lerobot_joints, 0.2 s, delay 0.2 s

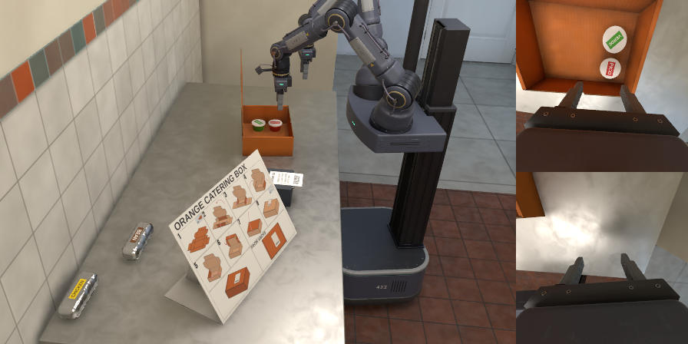R joints 11 10 -4 125 -28 43 5, 331 -307 163, 0 0 -100, 0 -100 0, 70. L joints -34 54 -2 85 -18 54 43, 465 -55 139, 0 -1 -100, -4 -100 1, 70. Torso joints 556. Base. Camera 690 1823 1046, -6 -83 -55, -100 6 2
{"right_j1.pos": 11.4, "right_j2.pos": 10.1, "right_j3.pos": -3.7, "right_j4.pos": 125.3, "right_j5.pos": -28.1, "right_j6.pos": 42.8, "right_j7.pos": 5.4, "right_grip.pos": 63, "left_j1.pos": -33.9, "left_j2.pos": 53.7, "left_j3.pos": -2.2, "left_j4.pos": 85.0, "left_j5.pos": -18.3, "left_j6.pos": 53.6, "left_j7.pos": 42.6, "left_grip.pos": 64, "t1.pos": 556.1, "forward.pos": 0.0, "left.pos": 0.0, "turn_left.pos": 0.0}

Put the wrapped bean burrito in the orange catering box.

{"right_j1.pos": 11.4, "right_j2.pos": 10.2, "right_j3.pos": -3.7, "right_j4.pos": 125.3, "right_j5.pos": -28.1, "right_j6.pos": 42.7, "right_j7.pos": 5.5, "right_grip.pos": 63, "left_j1.pos": -30.0, "left_j2.pos": 40.9, "left_j3.pos": -3.8, "left_j4.pos": 100.8, "left_j5.pos": -20.4, "left_j6.pos": 49.5, "left_j7.pos": 40.6, "left_grip.pos": 64, "t1.pos": 556.6, "forward.pos": -0.1, "left.pos": 0.0, "turn_left.pos": 0.0}
